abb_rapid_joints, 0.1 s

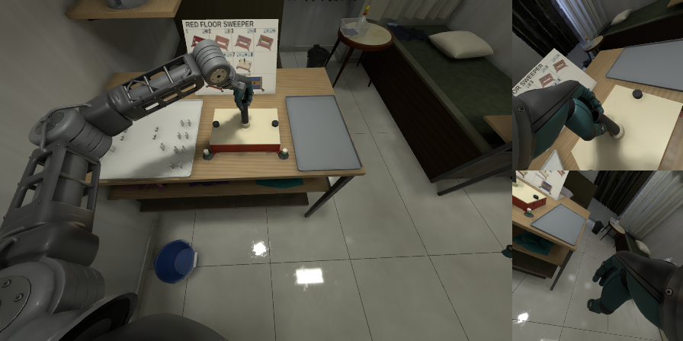R joints 64 97 -49 120 96 -65 8, 451 -408 1076, 0 0 -100, 95 30 0, 36, tips 15 21 124, 24 72 126, 6 72 125, -10 41 66. L joints 79 58 -71 94 63 -70 37, 643 323 1007, 0 1 -100, -100 -1 0, 19, tips 16 -31 124, 24 -65 125, 6 -65 125, -10 -41 60. Torso joints 296. Base. Head 29 61. Camera 217 32 1442, 42 23 -88, 49 -87 0
T_ROB_R: MoveAbsJ [64.4,97.4,-49.3,120.2,95.8,-64.7,8.2], vmax, fine, tool0;
T_ROB_R: g_MoveTo 35.9;
T_ROB_R: Set_thumb [15.1,21.4,124.1];
T_ROB_R: Set_index [24.0,72.4,125.7];
T_ROB_R: Set_middle [5.9,72.3,125.3];
T_ROB_R: Set_ring [-9.9,40.6,65.6];
T_ROB_L: MoveAbsJ [79.2,57.7,-70.9,93.9,62.8,-70.4,37.3], vmax, fine, tool0;
T_ROB_L: g_MoveTo 19.1;
T_ROB_L: Set_thumb [15.7,-30.8,123.6];
T_ROB_L: Set_index [24.5,-64.9,125.2];
T_ROB_L: Set_middle [5.8,-64.8,124.7];
T_ROB_L: Set_ring [-9.7,-40.5,60.2];
Set_torso [295.9];
Set_base [0.0,0.0,0.0];
Set_head [29.2,61.4];

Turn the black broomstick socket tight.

T_ROB_R: MoveAbsJ [64.3,97.5,-49.4,120.3,95.7,-64.5,8.2], vmax, fine, tool0;
T_ROB_R: g_MoveTo 36.2;
T_ROB_R: Set_thumb [14.7,20.7,124.3];
T_ROB_R: Set_index [24.0,72.3,125.7];
T_ROB_R: Set_middle [6.0,72.8,125.4];
T_ROB_R: Set_ring [-9.9,40.5,65.1];
T_ROB_L: MoveAbsJ [78.5,58.7,-69.5,88.2,80.8,-63.3,4.5], vmax, fine, tool0;
T_ROB_L: g_MoveTo 3.9;
T_ROB_L: Set_thumb [16.7,-53.8,114.6];
T_ROB_L: Set_index [21.5,-50.4,120.2];
T_ROB_L: Set_middle [5.9,-53.2,119.6];
T_ROB_L: Set_ring [-9.7,-41.0,57.6];
Set_torso [296.9];
